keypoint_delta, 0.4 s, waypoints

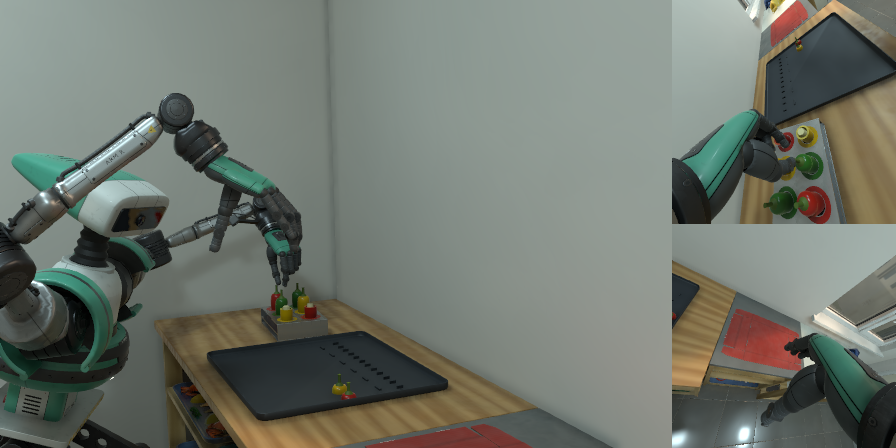R -128 187 1194, 0 100 0, 100 0 3, 96, tips 15 -12 123, 21 106 124, 4 106 125, -13 107 122, -28 104 102. L -159 439 2130, 2 100 0, -60 2 80, 8, tips 15 -30 124, 16 -62 125, 6 -44 72, -10 -42 64, -22 -40 58. Base. Camera 579, 0 13 99, 100 3 0

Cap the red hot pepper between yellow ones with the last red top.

R500500499 L546504342498501504503501496t500500500i500500500m500500502r500502502l501501502 B500500500
